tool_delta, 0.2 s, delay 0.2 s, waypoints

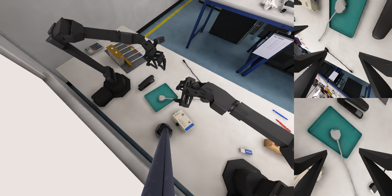R 173 510 265, -27 89 37, 29 -29 91, 66. L 84 476 431, 57 81 -14, -58 52 63, 66. Camera 646, 0 91 42, 100 0 0

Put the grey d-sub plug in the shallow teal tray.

done
